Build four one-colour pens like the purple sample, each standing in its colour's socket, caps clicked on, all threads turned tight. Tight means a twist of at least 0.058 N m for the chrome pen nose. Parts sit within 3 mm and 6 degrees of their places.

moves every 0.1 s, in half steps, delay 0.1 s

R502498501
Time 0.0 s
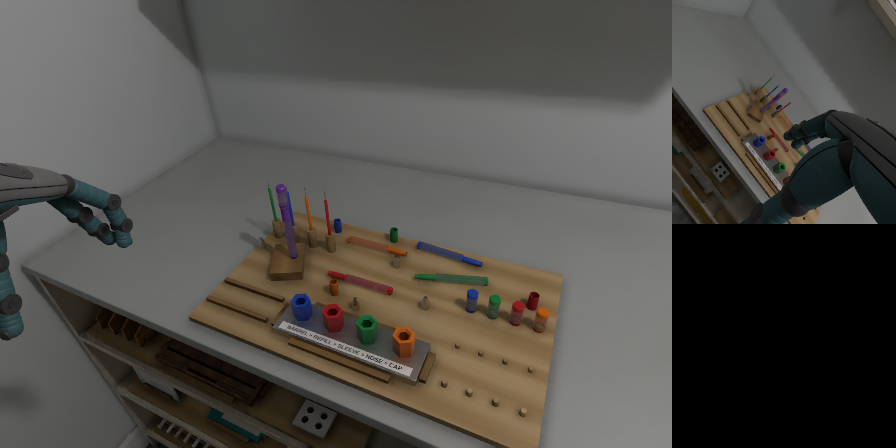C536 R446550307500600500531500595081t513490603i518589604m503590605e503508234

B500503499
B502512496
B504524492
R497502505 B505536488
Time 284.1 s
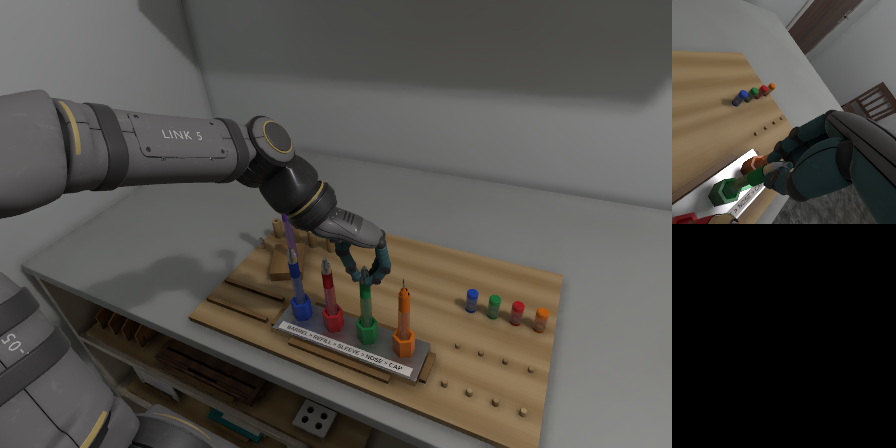C536 R502598353500600501595500469004t512532604i520550606m505548605e434525298

R503504501499584503500
R503502501501578502500
R503502501501554502500
hold
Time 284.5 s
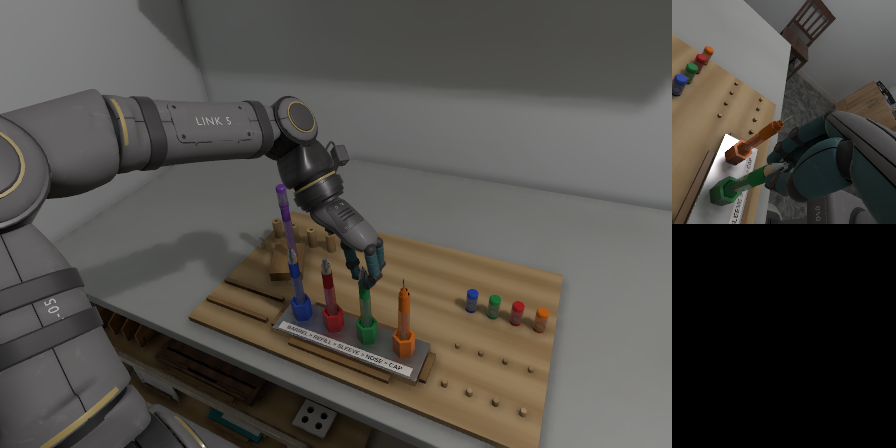C536 R501599354500600500562500422004t510532604i520549605m505548605e434533314

hold
Rt507515495m500494497
hold
Rt506512496i498492497m500495497
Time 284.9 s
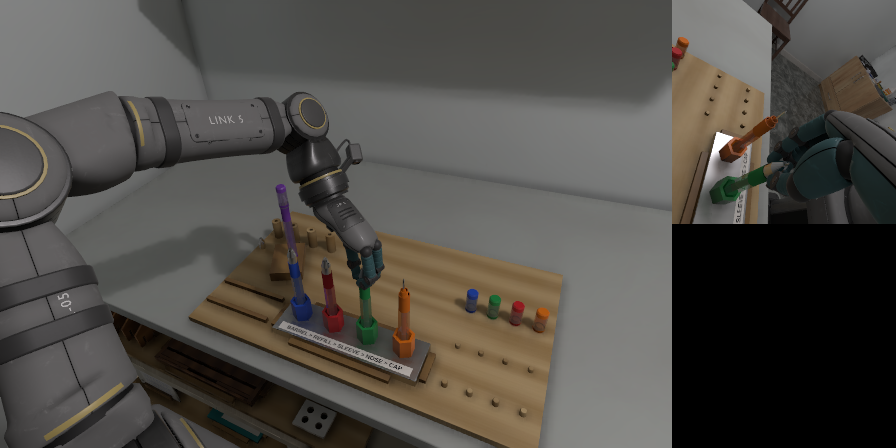C536 R501599354500600500553500415003t510532604i520550606m505547605e434535317

Rt502505499i499497499m500498499
Rt499500500i500501500m499500500
Rt500499500i500501500m500501500
Rt500498500i500502500m500502500
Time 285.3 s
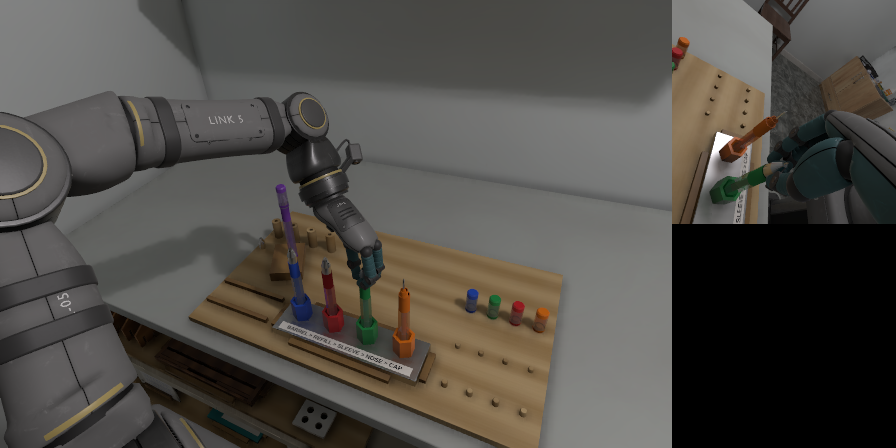C536 R501599354500600501553500415005t510531604i520551606m505547605e434534317

Rt501498500i500502500m500503500
Rt501494500i500505500m500506500
Rt502494500
Ri500502500
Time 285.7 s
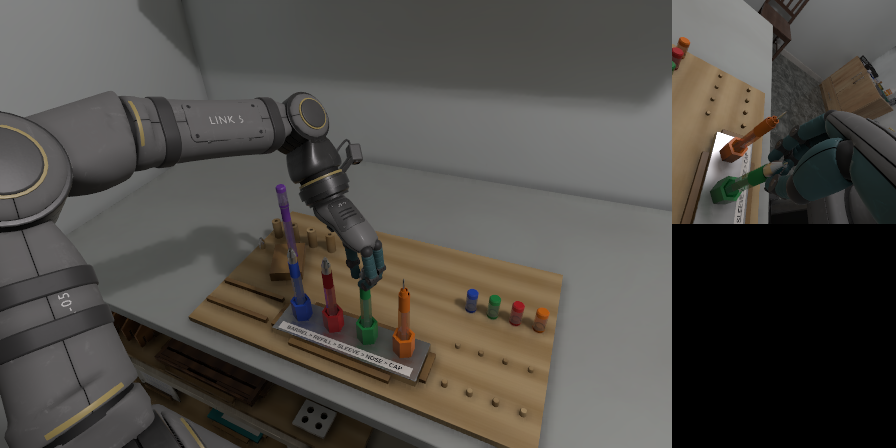C536 R502599354500600501553500415011t510529604i520553606m505550605e434535317

Rt502498500
R502500499500496500500
R502500499500472500500
R502498499500440500500t501500500e496466444
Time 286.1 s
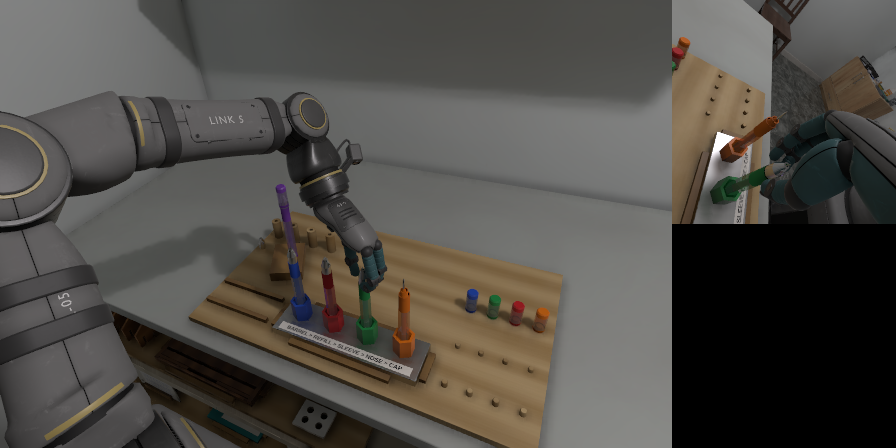C536 R502599354500600500555500417018t512524604i520555606m505554605e434534316

R501498497500420500500
R501498497500412500500
R502500499500412500500
R502500499500414500500
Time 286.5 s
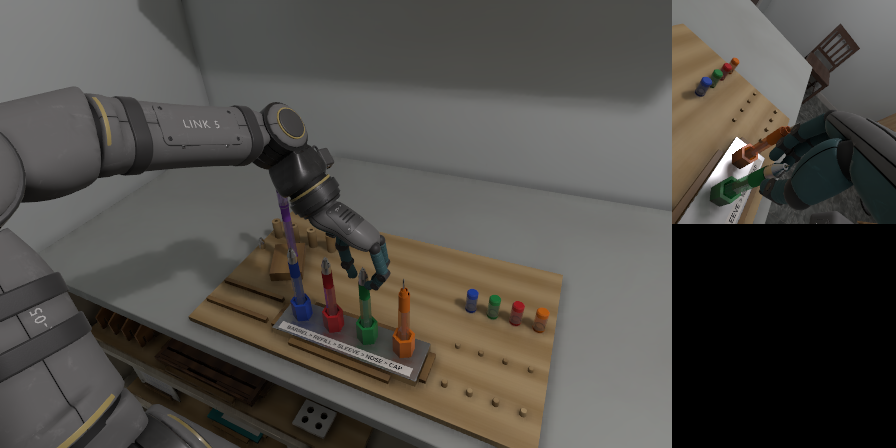C536 R502598353500600501585500448018t513524604i520555606m505554605e434527304

R502502499500440500500
hold
hold
hold
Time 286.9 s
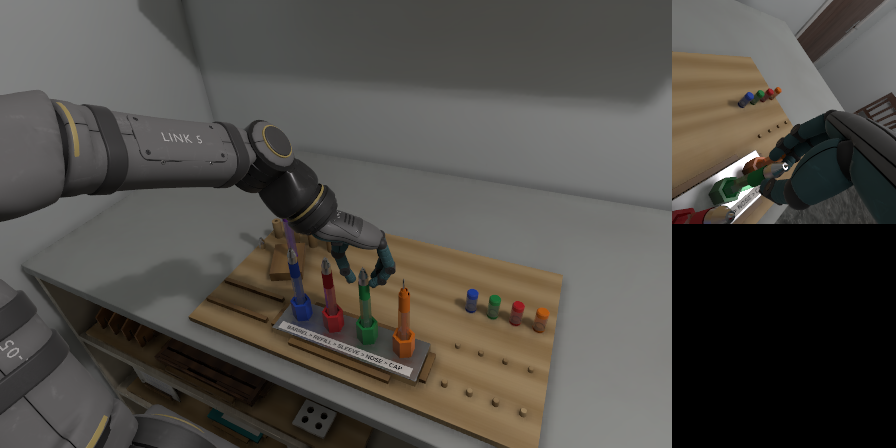C536 R502599353500600500599501486018t513524604i520555606m505554605e436523293

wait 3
R503498501
hold
hold
R503500501
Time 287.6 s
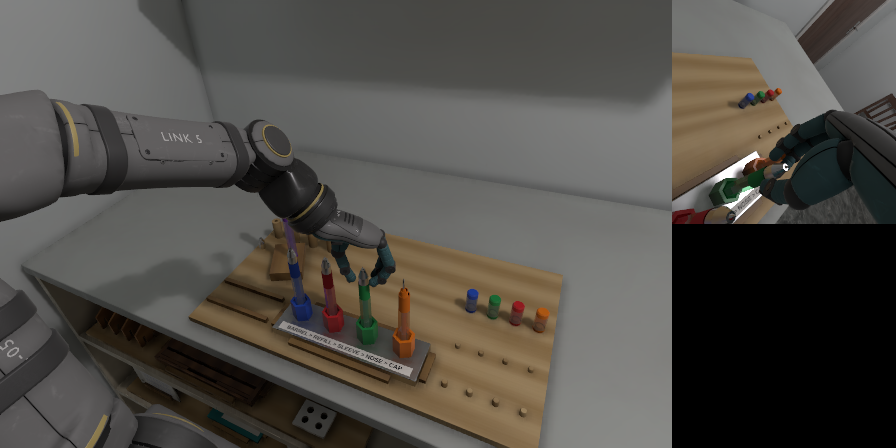C536 R502599353500600500599500486018t513524604i520555606m505554605e436523293

hold
hold
R502500499498500501500t500502500i500496499m500499500
R499500498497500499500t500505500i500493499m500496500
hold
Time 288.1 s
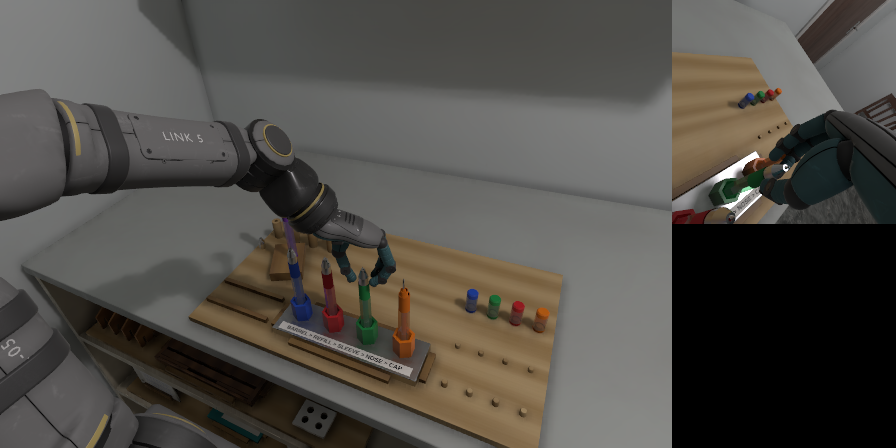C536 R502599353500600500599500486016t513525604i521554605m505554605e436523293

Rt500505500m500496500
R503500501t500504500i499496500m500496500
Rt500499500i499501500m500496500
Rt500501499i499500500m500501500
